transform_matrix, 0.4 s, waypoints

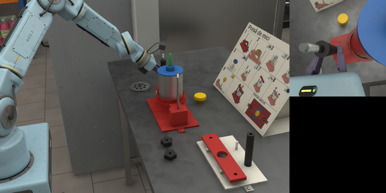R 633 332 123, 72 -7 -69, -10 -100 0, 36. Base. Camera 309 -951 736, 17 87 -47, 97 -22 -5
matrix: 0.685 -0.097 0.722 0.633 -0.069 -0.995 -0.069 0.332 0.725 -0.002 -0.689 0.123; gripper: 0.036
base: 0.000 0.000 0.000

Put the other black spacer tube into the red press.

matrix: 0.685 -0.097 0.722 0.610 -0.069 -0.995 -0.068 0.331 0.725 -0.003 -0.688 0.150
